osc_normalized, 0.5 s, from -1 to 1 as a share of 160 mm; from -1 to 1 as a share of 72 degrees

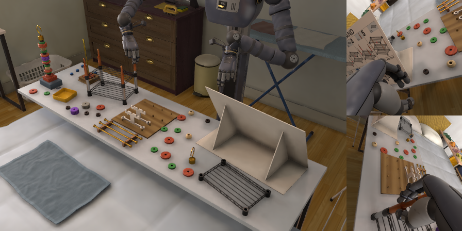R 468 -372 199, 1 0 -100, 63 77 1, 10, tips 15 34 124, 24 58 125, 6 59 125, -10 43 56, -22 41 51. L 420 120 176, 0 0 -100, -99 -17 0, 28, tips 15 -25 124, 24 -68 125, 6 -68 125, -10 -40 66, -21 -39 60. Base. Camera 1816 621 982, -72 -40 -57, -49 87 0

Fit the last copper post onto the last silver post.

[0.002, 0.000, -0.098, -0.002, -0.009, 0.000, 1.00, -0.006, -0.027, 0.011, 0.004, 0.021, 0.011, 0.003, 0.015, 0.007, 0.001, -0.011, 0.015, 0.000, -0.002, 0.013, 0.000, 0.000, 0.000, 0.000, 0.000, 0.000, 0.42, 0.000, 0.000, 0.000, 0.000, 0.000, 0.000, 0.000, 0.000, 0.000, 0.000, 0.000, 0.000, 0.000, 0.000, 0.000, 0.000, 0.000, 0.000]
